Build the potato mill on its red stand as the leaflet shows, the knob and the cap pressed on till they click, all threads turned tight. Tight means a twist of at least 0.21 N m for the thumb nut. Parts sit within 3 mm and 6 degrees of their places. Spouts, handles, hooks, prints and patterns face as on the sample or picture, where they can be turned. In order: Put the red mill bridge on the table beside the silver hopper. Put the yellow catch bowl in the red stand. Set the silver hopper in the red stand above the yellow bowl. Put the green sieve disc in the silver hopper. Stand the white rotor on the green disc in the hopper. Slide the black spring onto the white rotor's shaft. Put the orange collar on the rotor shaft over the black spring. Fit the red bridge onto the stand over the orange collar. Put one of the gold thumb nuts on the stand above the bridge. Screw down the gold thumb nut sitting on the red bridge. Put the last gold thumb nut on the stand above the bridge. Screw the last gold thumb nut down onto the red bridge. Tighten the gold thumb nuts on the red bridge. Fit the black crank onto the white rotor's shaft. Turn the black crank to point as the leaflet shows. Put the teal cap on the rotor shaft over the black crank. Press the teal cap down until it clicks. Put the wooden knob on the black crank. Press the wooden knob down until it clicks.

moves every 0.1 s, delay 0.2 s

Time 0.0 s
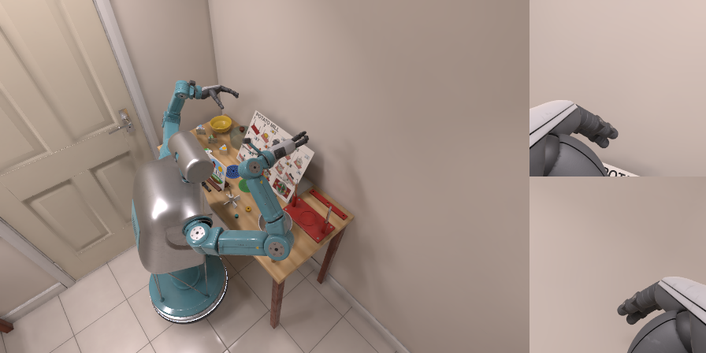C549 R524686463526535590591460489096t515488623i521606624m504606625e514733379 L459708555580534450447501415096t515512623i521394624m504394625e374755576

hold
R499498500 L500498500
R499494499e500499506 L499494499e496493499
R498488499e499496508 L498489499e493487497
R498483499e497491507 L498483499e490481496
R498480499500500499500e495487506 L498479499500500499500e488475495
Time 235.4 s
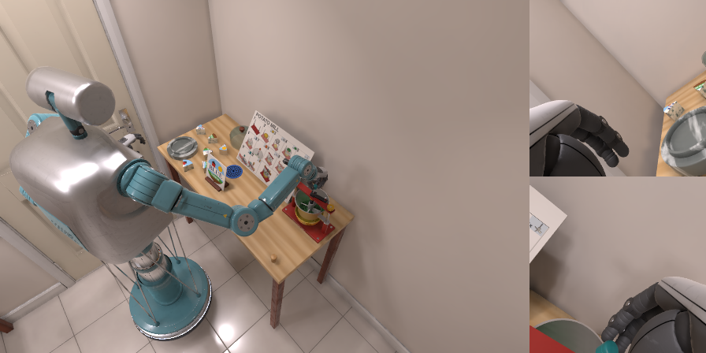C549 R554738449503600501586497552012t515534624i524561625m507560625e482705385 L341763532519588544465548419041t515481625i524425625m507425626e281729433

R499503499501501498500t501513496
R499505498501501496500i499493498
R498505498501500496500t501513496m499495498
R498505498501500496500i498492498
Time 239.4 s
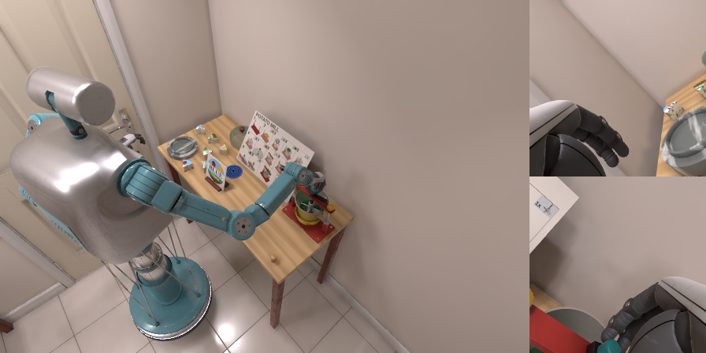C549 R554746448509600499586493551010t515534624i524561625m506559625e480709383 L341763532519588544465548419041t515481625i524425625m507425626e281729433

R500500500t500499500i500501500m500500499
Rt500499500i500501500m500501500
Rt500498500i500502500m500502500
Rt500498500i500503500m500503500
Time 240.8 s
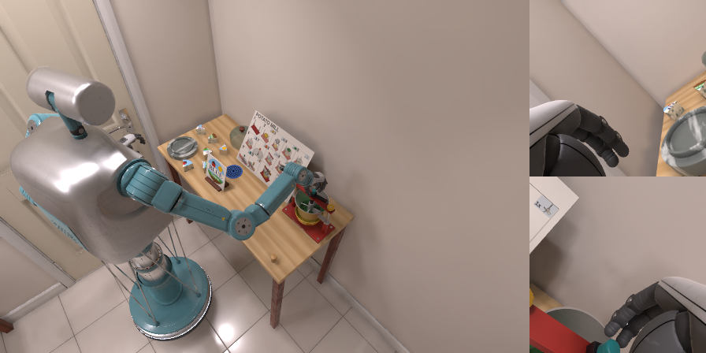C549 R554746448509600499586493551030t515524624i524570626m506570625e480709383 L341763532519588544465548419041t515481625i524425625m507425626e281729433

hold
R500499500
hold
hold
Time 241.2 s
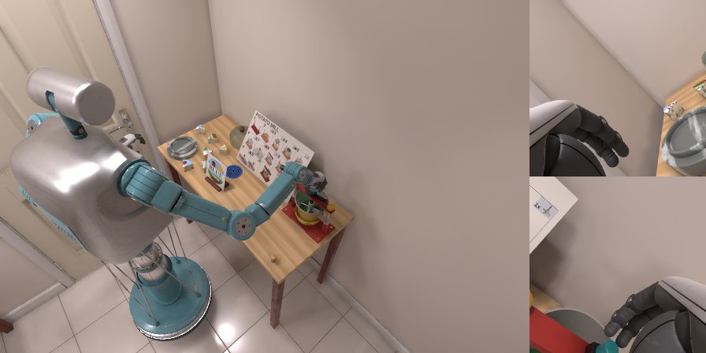C549 R554745448509600499586493551030t515524624i524570626m506570625e480709383 L341763532519588544465548419041t515481625i524425625m507425626e281729433

R500494500
R501488501500500501500
R508485504500500503500
R513488508500500506500
R513497509500500506500
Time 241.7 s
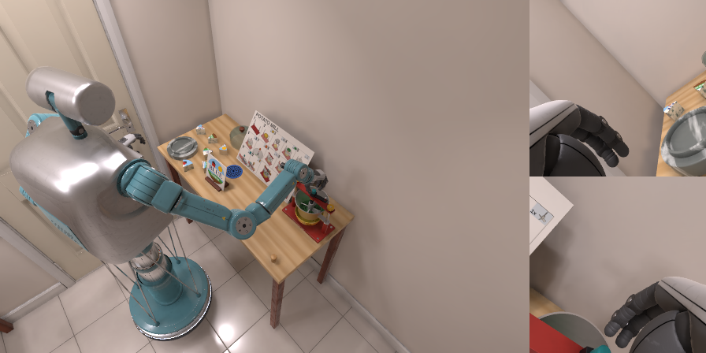C549 R554742448508600499586494551030t515524624i524570626m506570625e481708383 L341763532519588544465548419041t515481625i524425625m507425626e281729433

R510505507501499504500
R505508503
R501508501500500501500
R500510500
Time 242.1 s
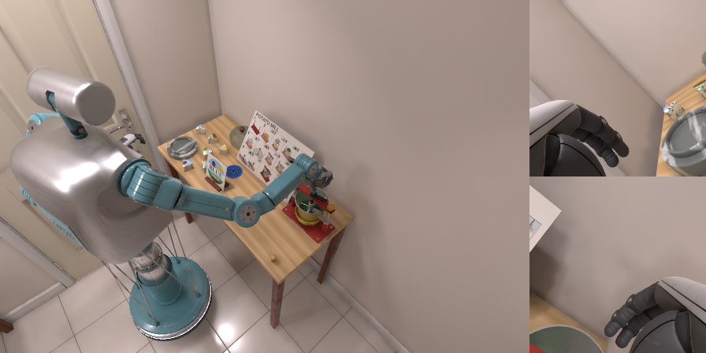C549 R559741451500600500586500551030t515524624i524570626m506570625e484703391 L341763532519588544465548419041t515481625i524425625m507425626e281729433

R500512500
R500512499
hold
hold
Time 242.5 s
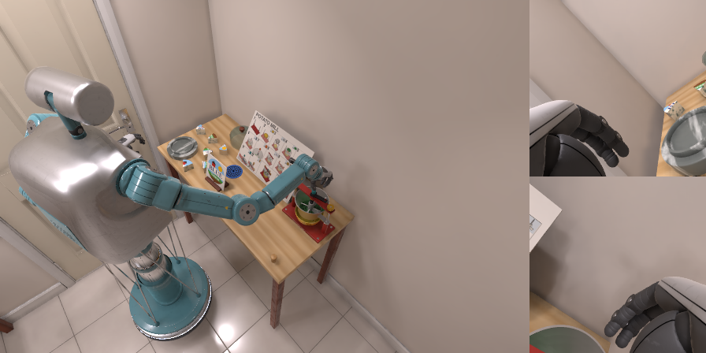C549 R559742452500600500586500551031t515523624i524570626m506570625e484702393 L341763532519588544465548419041t515481625i524425625m507425626e281729433

hold
R500505499
R500499499
R500492500t501501501
R500487500
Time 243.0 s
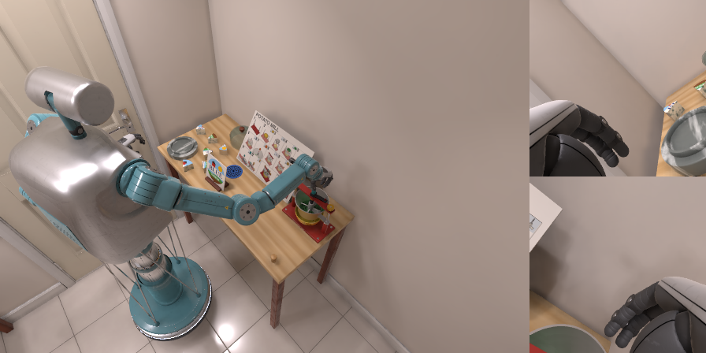C549 R559742451499600500586501551031t515524624i524570626m506570625e484702393 L341763532519588544465548419041t515481625i524425625m507425626e281729433

R500490499
Rt500499500
R500500500
hold
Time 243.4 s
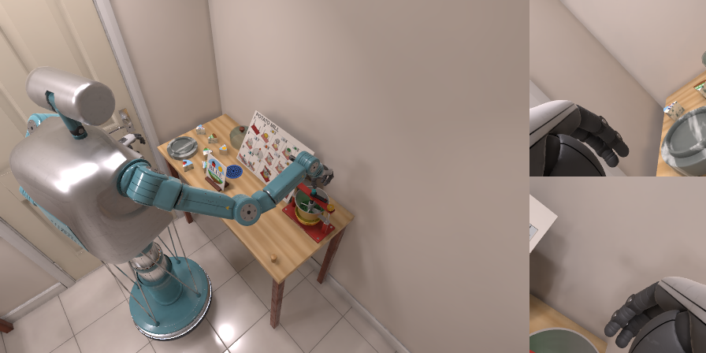C549 R559738451500600500586501551030t516524625i524570626m506570625e485701392 L341763532519588544465548419041t515481625i524425625m507425626e281729433

R499499500t500498500i500501500m500502500
R497496496500501499500t500494500i500506500m500507500
R493493490501502499500i500506500
R485492481502504496500
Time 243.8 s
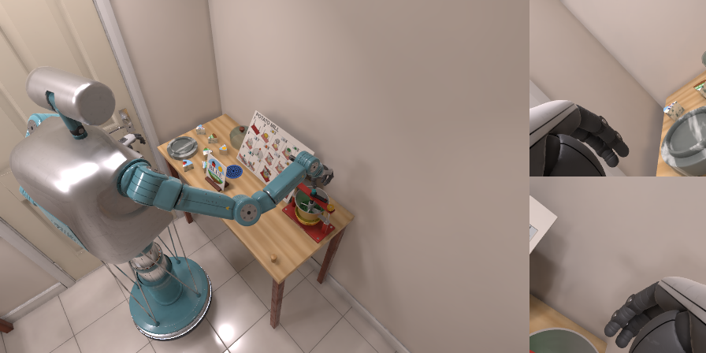C549 R559738451500600500586500551032t515523625i524570626m506570625e484701392 L341763532519588544465548419041t515481625i524425625m507425626e281729433

R477494473504506492500
R471504468506507488500e471530449
R469516466507508486500e458537453
R470526465507508485500e450537457
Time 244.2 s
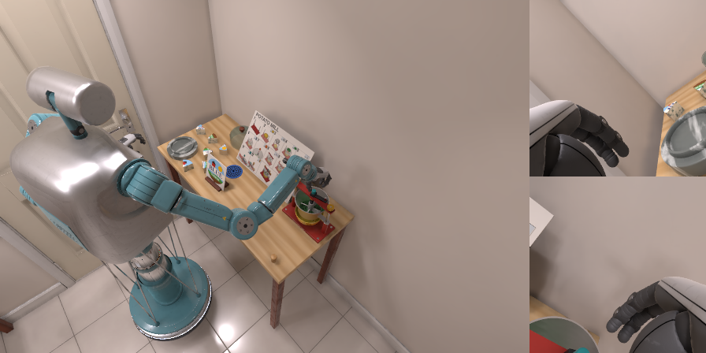C549 R553735444507600503588493546043t515518625i524576626m506576625e481706378 L341763532519588544465548419041t515481625i524425625m507425626e281729433

R471531466506508484500
R472534467505508485500
R473535469504507487500
R473536470502507492500
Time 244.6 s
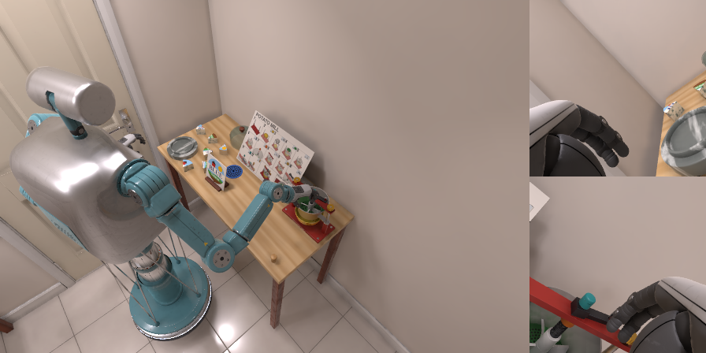C549 R541744430530595511588468534043t515518625i524576626m506576625e460722360 L341763532519588544465548419041t515481625i524425625m507425626e281729433

R474535470500507498500
R475535471498508505500
R476534471497508509500
R476534471498507512500
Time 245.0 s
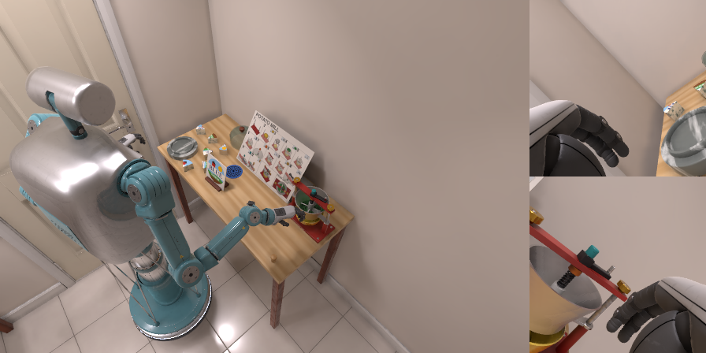C549 R529759417542590511587456523043t515518625i524576626m506577625e436731354 L341763532519588544465548419041t515481625i524425625m507425626e281729433

R477533471498507514500e489494487
R480529474497506516500
R483525479498505516500
R488518485499504512500
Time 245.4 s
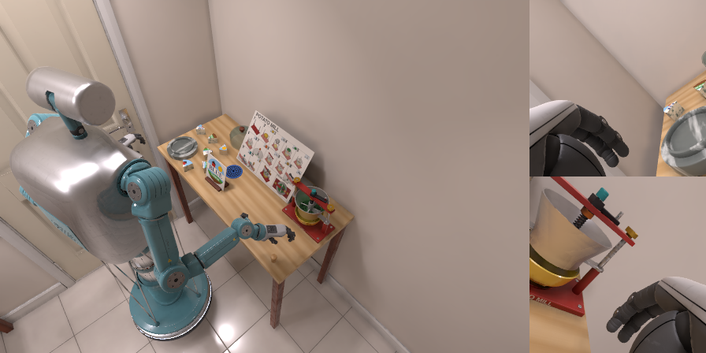C549 R519774404528596504595472514043t515518625i524576626m506576625e426730350 L341763532519588544465548419041t515481625i524425625m507425626e281729433

R492511490499503507500
R496506495
hold
R500500500
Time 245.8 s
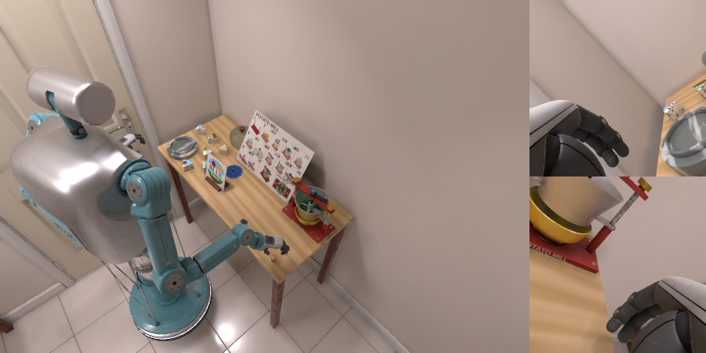C549 R512782396511599501599489509043t515518625i524576626m506576625e427728347 L341763532519588544465548419041t515481625i524425625m507425626e281729433

hold
hold
R500506501
R500512502
R500518502
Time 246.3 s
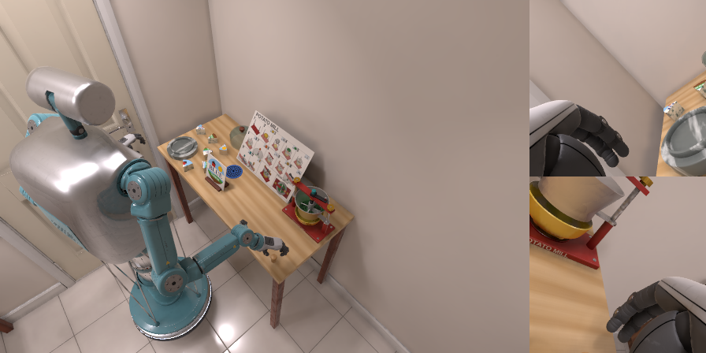C549 R512783396510599501599490509043t515518625i524576626m506577625e426728347 L341763532519588544465548419041t515481625i524425625m507425626e281729433

R500520501
R499517500
R500511500
R500506500
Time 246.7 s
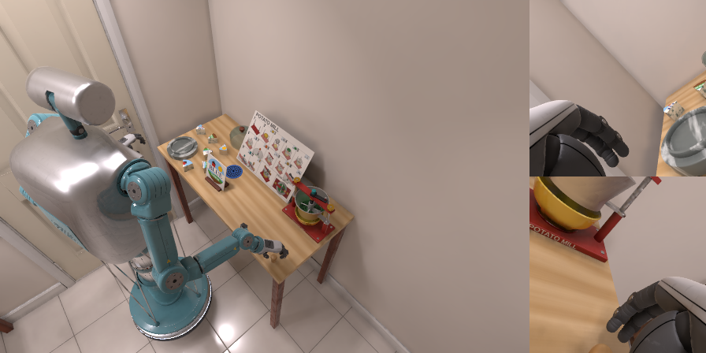C549 R512790396510600501599490509043t515518625i524576626m506576625e426730350 L341763532519588544465548419041t515481625i524425625m507425626e281729433

hold
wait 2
Rt500508500i500494500m500494500
Ri500488500m500489500
Rt500508500m500488500
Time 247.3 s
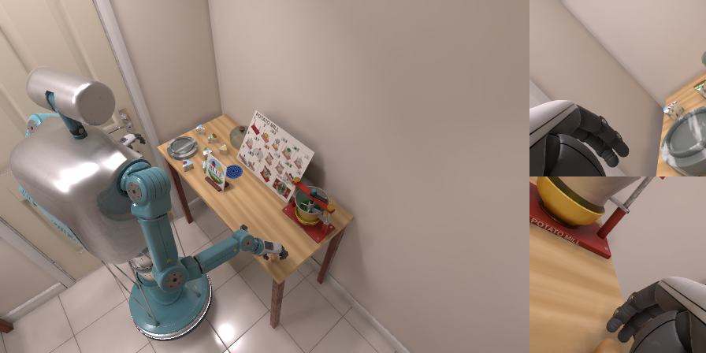C549 R512793397510599501599490509043t515518625i524576626m506576625e425731351 L341763532519588544465548419041t515481625i524425625m507425626e281729433

Rt500506500i500494500m500495500
Rt500502500
Rt500511497i499494498m500497498
Rt502521493i498489496m500491496
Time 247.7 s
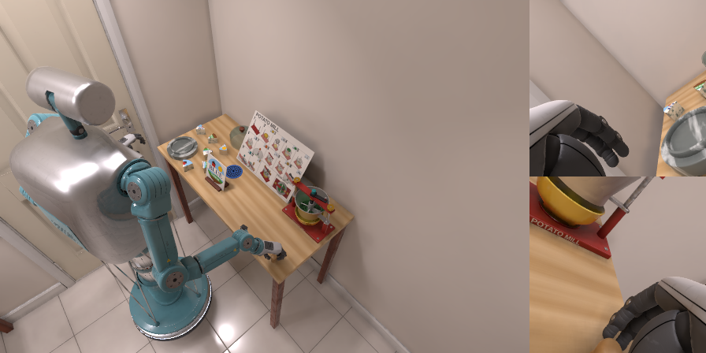C549 R512793397510599501599490509024t515526625i524565626m506565625e425731351 L341763532519588544465548419041t515481625i524425625m507425626e281729433

Rt502519494
Ri498489497m500491497
Rt502516495
hold
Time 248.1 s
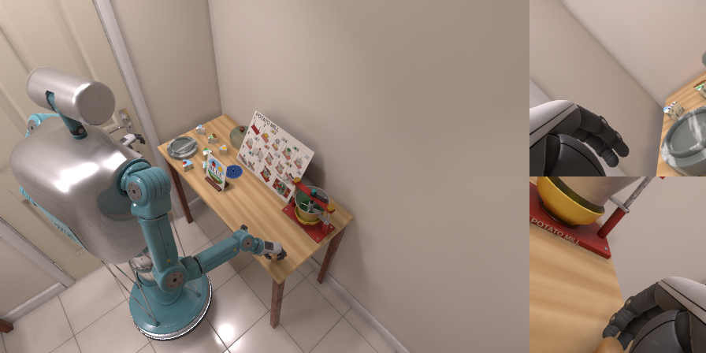C549 R512793396510599501599490509020t515530624i524564625m506565624e425731351 L341763532519588544465548419041t515481625i524425625m507425626e281729433

Rt502515495i499490497m500492497
Rt502514496m500493498
R500496500t502513496i499492497m500494498
R501490500t502512497i498492498
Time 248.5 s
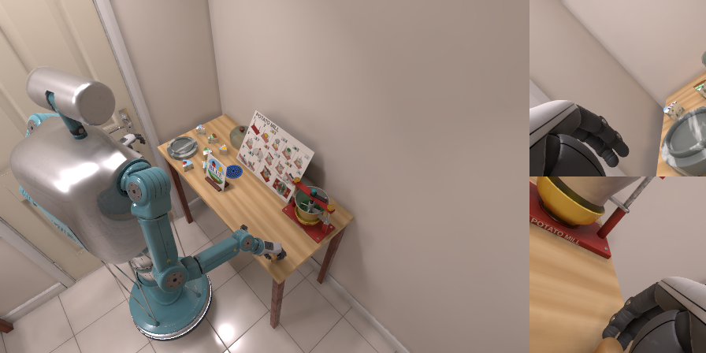C549 R512793396510599501599490509020t515529624i524564625m506564625e425731351 L341763532519588544465548419041t515481625i524425625m507425626e281729433

R504483504500499498500i498493498m499495498
R510476509500497495500
R518470515501495490500t501511497
R524466520502494486500
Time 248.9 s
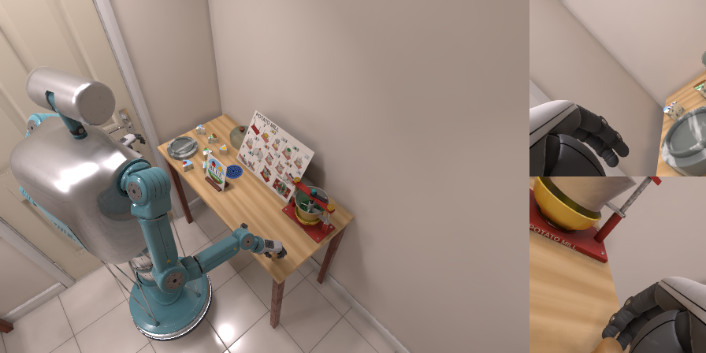C549 R512789397511599501599489509020t515529624i524564625m506564625e426730350 L341763532519588544465548419041t515481625i524425625m507425626e281729433

R526465523503493485500
R527464524503492485500e515499504
R529465524503492486500e520498504
R530466525503492487500e524497505
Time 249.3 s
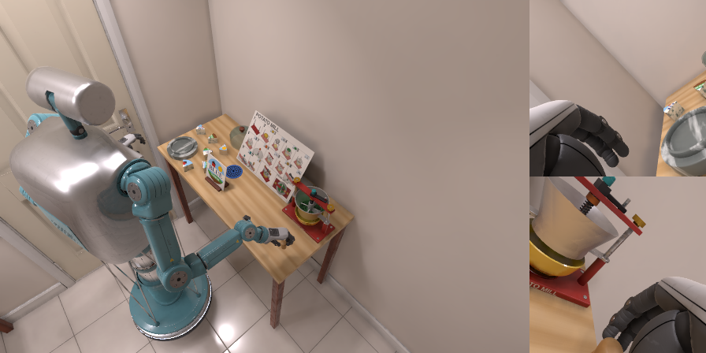C549 R522774405529596505594471517020t515529624i524564625m506564625e430730351 L341763532519588544465548419041t515481625i524425625m507425626e281729433

R530467525503492492500
R532467526501492497500
R534467527499492503500
R535468528498492508500t501513497i499492498
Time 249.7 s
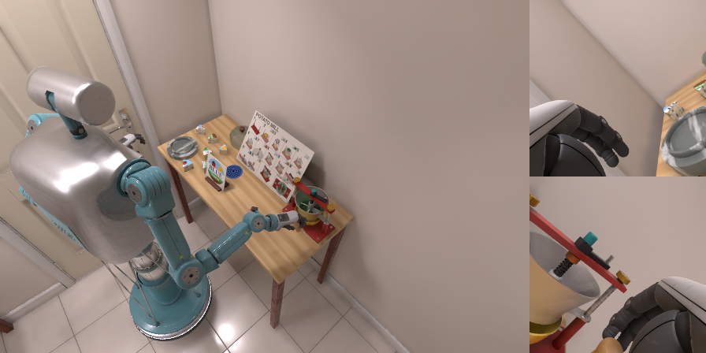C549 R536759416544589513585454526020t515529624i524564625m506564625e441729353 L341763532519588544465548419041t515481625i524425625m507425626e281729433

R535469529496492511500t501514496i499491497m500494498
R535469530494492513500t502516495i499490497m500493497
R534471527493492515500
R530476523493493515500
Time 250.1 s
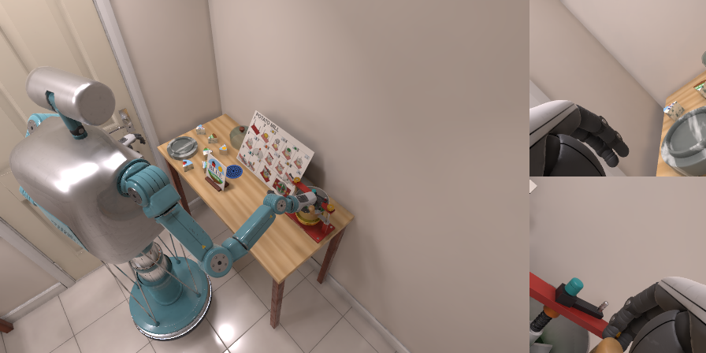C549 R551745429534593515585463538020t515529624i524564625m506564625e466716357 L341763532519588544465548419041t515481625i524425625m507425626e281729433

R523481519494495512500
R515486514496496508500
R509491509
R504496504500499501500
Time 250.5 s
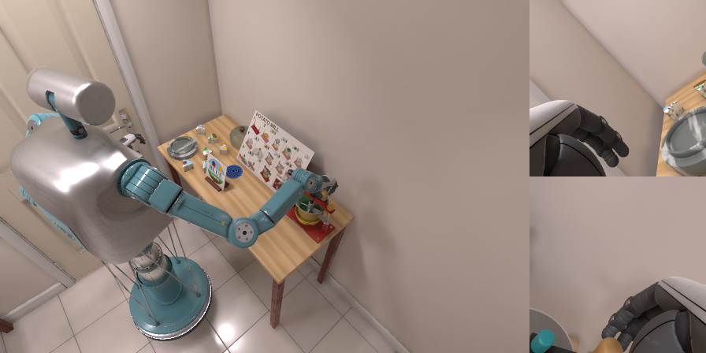C549 R563735438512599506586486549019t515529624i525563625m506564625e484700373 L341763532519588544465548419041t515481625i524425625m507425626e281729432

hold
hold
hold
hold
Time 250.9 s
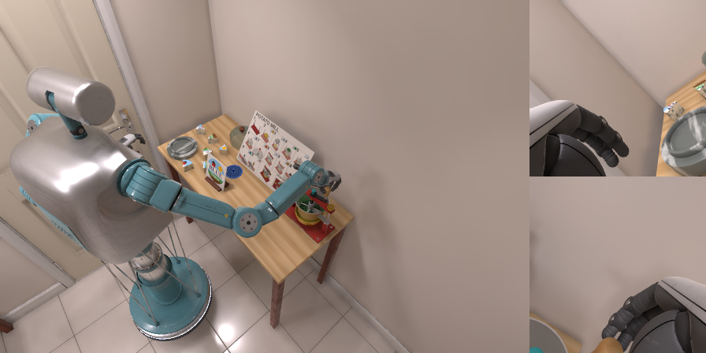C549 R565733440509600505585490551019t515529624i525563625m506564625e486698379 L341763532519588544465548419041t515481625i524425625m507425626e281729433

hold
R500502500501500498500
R499504499503500497500
R499505498503500497500
R500506498502500497500
R500506499502500497500
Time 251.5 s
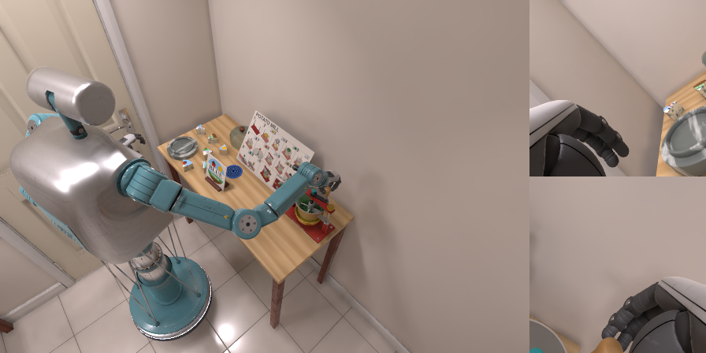C549 R565734440511599507585487551019t515529624i525563625m506564625e485699377 L341763532519588544465548419041t515481625i524425625m507425626e281729433

R499506500
R500506500
R500506500
R500506500
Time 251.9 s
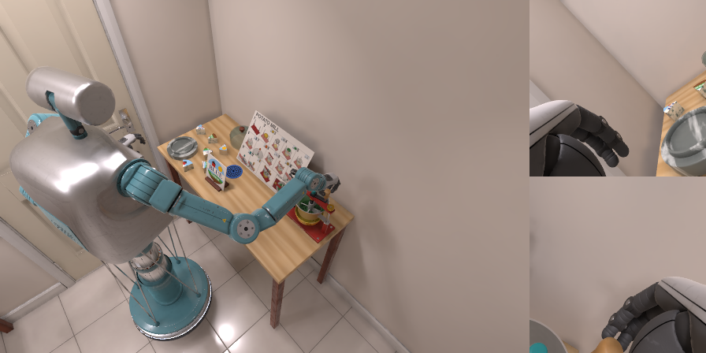C549 R565736440515598510585483550019t515529624i525563625m506564625e484701375 L341763532519588544465548419041t515481625i524425625m507425626e281729433

R500505499
R499505499
R498505499
R497504498
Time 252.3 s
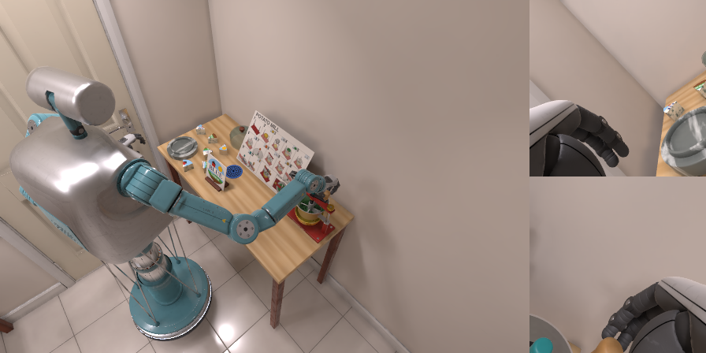C549 R565738440515598510585482550019t515529624i525563625m506564625e483702375 L341763532519588544465548419041t515481625i524425625m507425626e281729433

R497504497
R497503497
R496503497
R497502497
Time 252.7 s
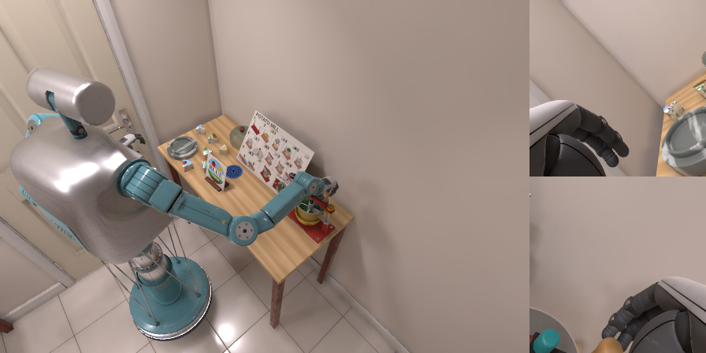C549 R564741439515598510585482550019t515529624i525563625m506564625e482703374 L341763532519588544465548419041t515481625i524425625m507425626e281729433

R498501498t502511498i498492498m500495499
Rt502510498i498493498m500496499
hold
Rt502509498
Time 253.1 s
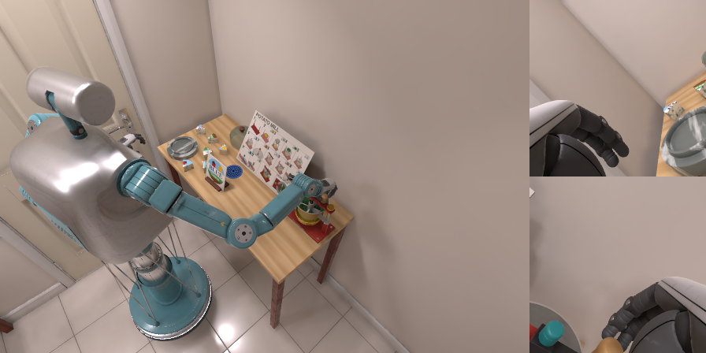C549 R563741438515598510585482550020t515529624i525563625m506564625e482703372 L341763532519588544465548419041t515481625i524425625m507425626e281729433

Rt501506499i499496499m500498499
Rt500501500i500499500m500499500
R500500500t500499500i500501500m500501500
Rt500499500i500502500m500502500
Rt500498500i500502500m500502500
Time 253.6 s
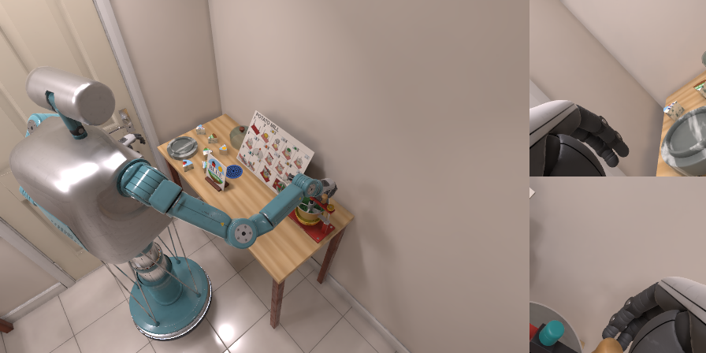C549 R563741438515598510585482550022t515528625i524564626m506565625e482703372 L341763532519588544465548419041t515481625i524425625m507425626e281729433

Rt500498500i500503500m500503500
Rt500493500i500508500m500507500
Rt500493500i500508500m500508500
hold
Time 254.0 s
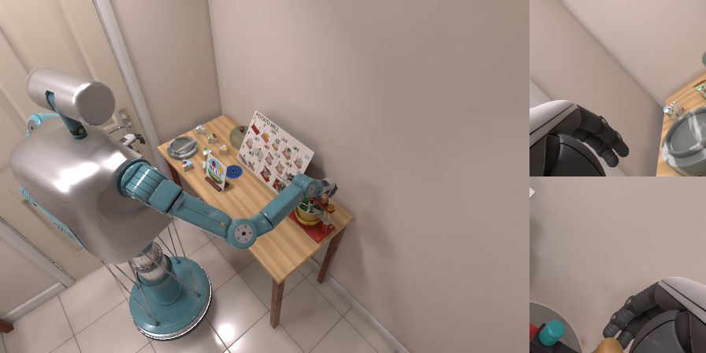C549 R563741438515598510585483550027t515526625i524567626m506568625e482703372 L341763532519588544465548419041t515481625i524425625m507425626e281729433

hold
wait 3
R500499500
hold
R500498500
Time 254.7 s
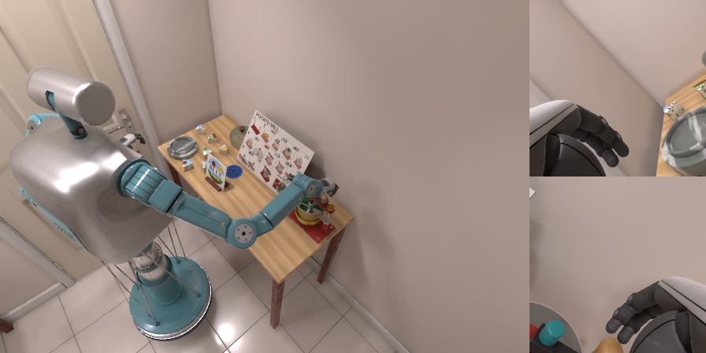C549 R563741438515598510585483550040t515519625i524574626m506575625e482703372 L341763532519588544465548419041t515481625i524425625m507425626e281729433

hold
hold
hold
R501493500
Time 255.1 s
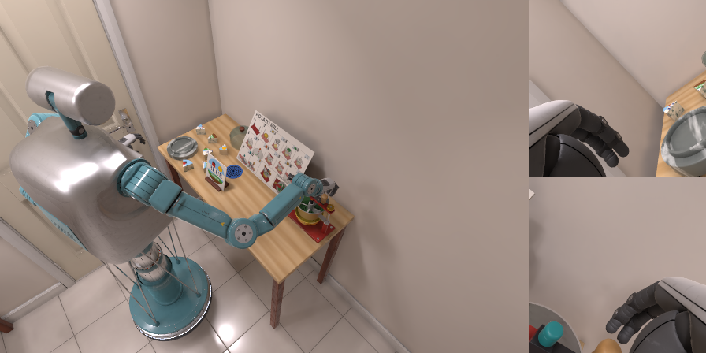C549 R563741438515598510585482550040t515519625i524574626m506575625e482703372 L341763532519588544465548419041t515481625i524425625m507425626e281729433

R502486501499500501500
R508484504497500504500
R514487508495500508500
R516494511494500510500
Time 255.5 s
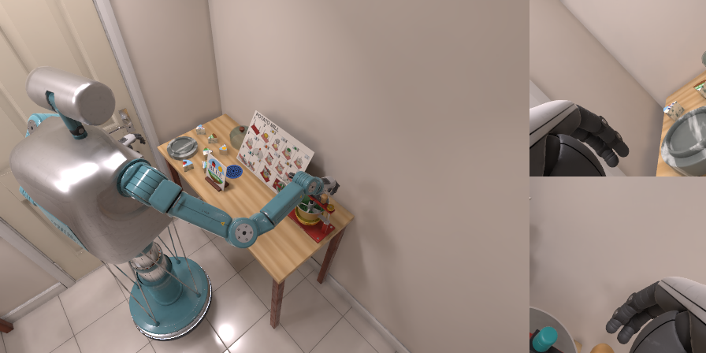C549 R563738438514599509585483550040t515519625i524574626m506575625e483702372 L341763532519588544465548419041t515481625i524425625m507425626e281729433

R514502510494500509500
R507507506496500505500
R502508501
R500509499
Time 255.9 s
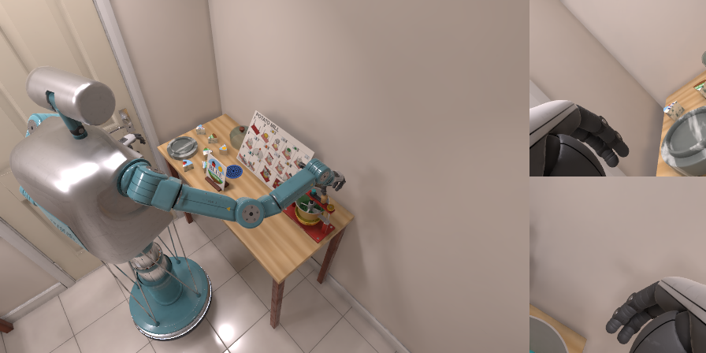C549 R569735441501600501586498551040t515519625i524574626m506575625e488694388 L341763532519588544465548419041t515481625i524425625m507425626e281729432

R500509500
R500510500
hold
hold
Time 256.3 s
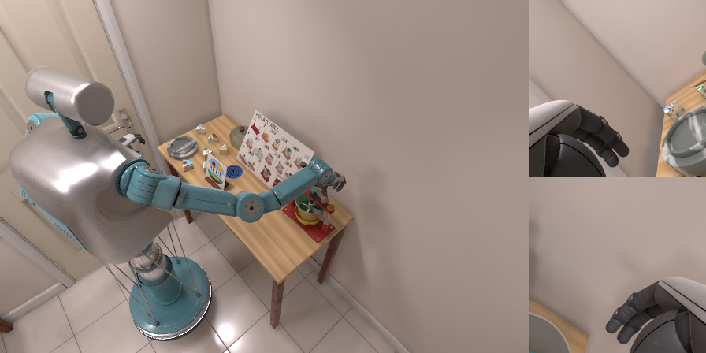C549 R569737441500600500586500551040t515519624i524574626m506575625e488694391 L341763532519588544465548419041t515481625i524425625m507425626e281729433

R501513499
R500516500
R500518500t501500500
R500520499
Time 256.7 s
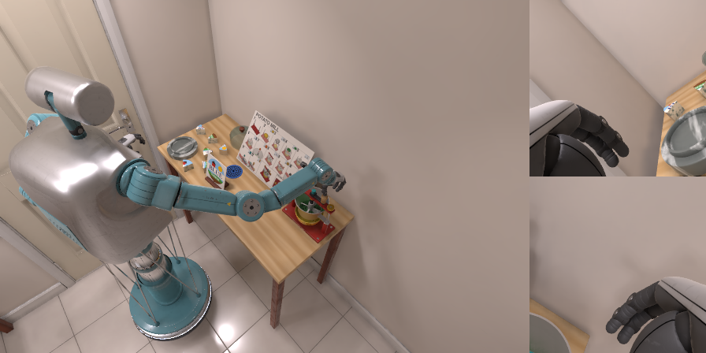C549 R569737441500600500586500551041t514519624i524574626m506575625e488693391 L341763532519588544465548419041t515481625i524425625m507425626e281729433

hold
Rt502499501
R501520499
Rt503499501
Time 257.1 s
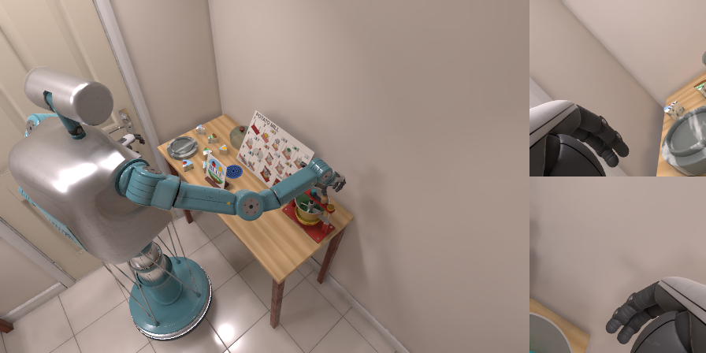C549 R569737441500600500586500551040t514519623i524574626m506575625e488693392 L340763532519588544465548419041t515481625i524425625m507425626e281729433

hold
R501518499t503499502
R500511499t503499502
R500501499t503499502
R501493499
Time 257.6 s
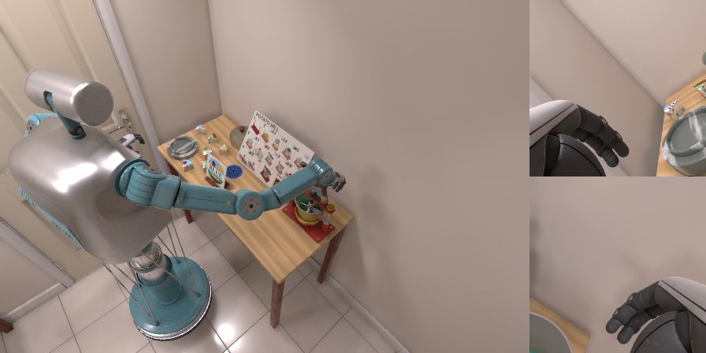C549 R569737441499600500586501551041t514519624i524574626m506575625e488693392 L341763532519588544465548419041t515481625i524425625m507425626e281729433

R501485500
R500486500t499500499
Rt498501499
hold
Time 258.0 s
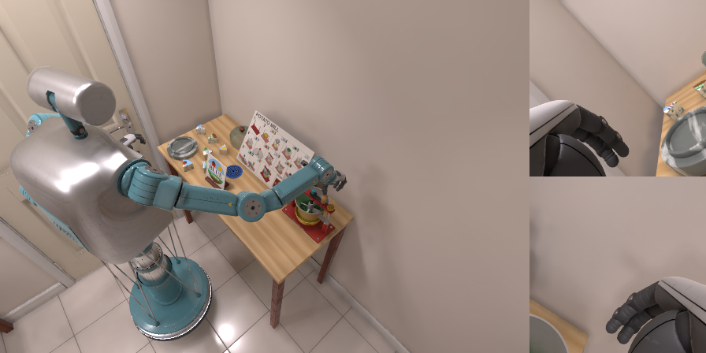C549 R569734441499600499586501551042t517518626i524574626m506575625e489693390 L341763532519588544465548419041t515481625i524425625m507425626e281729433

hold
R496495499501500499500t500498500i500502500m500502500
R491489497502500498500t500492500i500508500m500508500
R484484492503500495500t500487500i500513500m500513500
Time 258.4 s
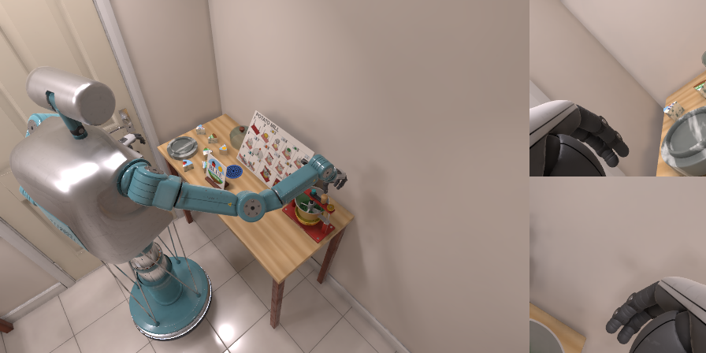C549 R570733441500600500586500551041t515519625i524574626m506575625e489693390 L341763532519588544465548419041t515481625i524425625m507425626e281729433

R476481489504500493500t500487500i500512500m500512500
R468477487505500492500
R464473486506500491500
R462472487506500490500
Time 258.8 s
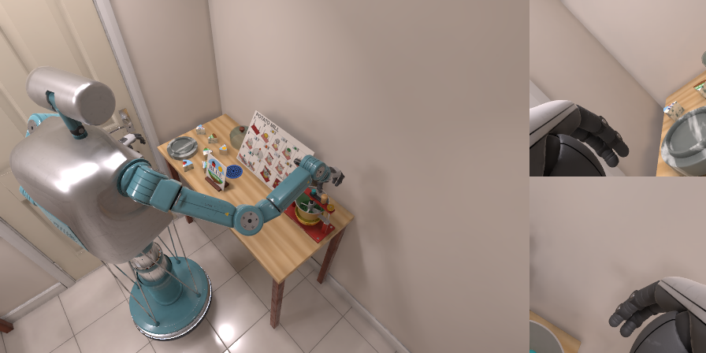C549 R563726439507600504586492551063t515508625i524586626m506586625e487696376 L341763532519588544465548419041t515481625i524425625m507425626e281729433

R463473487506500491500
R468476488505500492500
R474481490504500494500
R482487492503500496500
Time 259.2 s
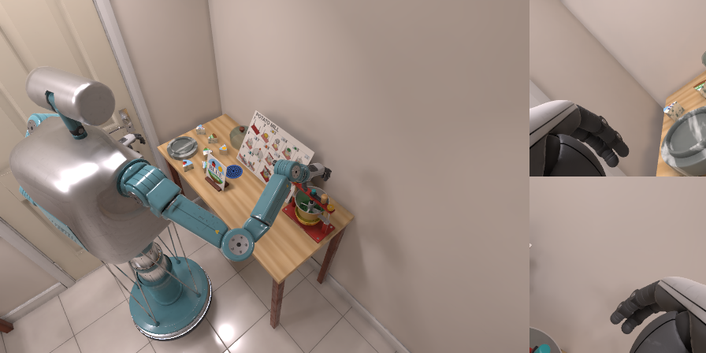C549 R547715433522597513583475550070t515504625i524589626m506589625e480696356 L341763532519588544465548419041t515481625i524425625m507425626e281729433

R490492494502500497500
R496496497
hold
hold
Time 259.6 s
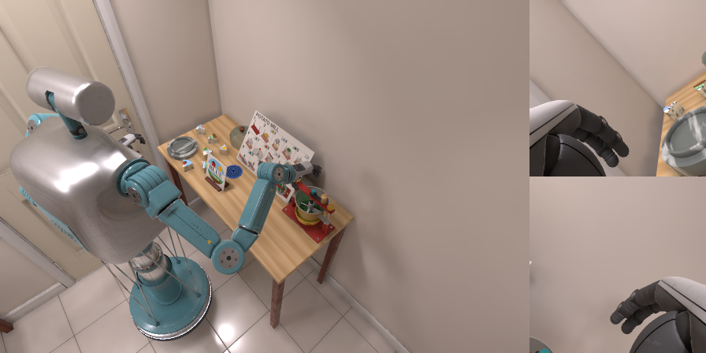C549 R539708430529594518581466548070t515504625i524589626m506589625e474700350 L341763532519588544465548419041t515481625i524425625m507425626e281729433

hold
R500500500
hold
hold
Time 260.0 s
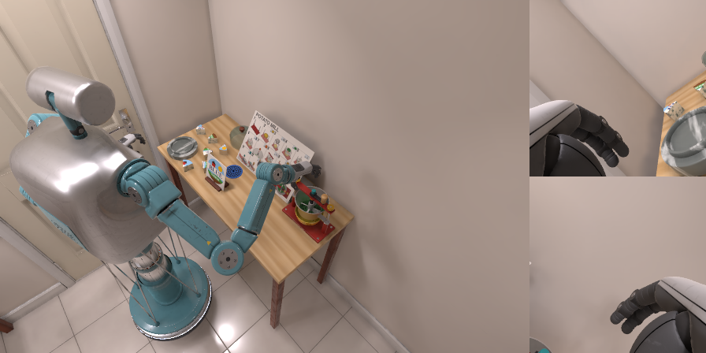C549 R539708430529594518581466548070t515504625i524589626m506589625e474701350 L341763532519588544465548419041t515481625i524425625m507425626e281729433

hold
hold
hold
hold
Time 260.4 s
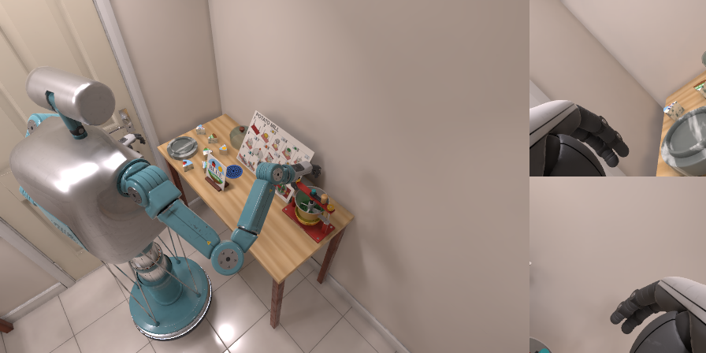C549 R539708430529594518581466548070t515504625i524589626m506589625e474701350 L341763532519588544465548419041t515481625i524425625m507425626e281729433

done
